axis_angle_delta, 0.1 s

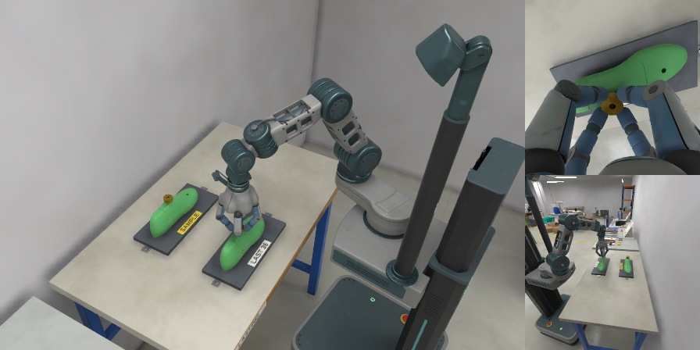R 386 337 124, 0 0 -100, -81 -59 0, 24, tips 0 -21 158, 22 0 158, 0 22 158, -22 0 159. Base. Camera -226 1066 1149, 45 -61 -66, -80 -61 2

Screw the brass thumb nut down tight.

position: 0.0 0.0 -0.1; rotation: 0.00 0.00 -1.00 23.5; gripper: 0.9; thumb: 0.0 0.5 -0.3; index: -0.9 0.0 -0.5; middle: 0.0 -0.9 -0.5; ring: 1.0 0.0 -0.6
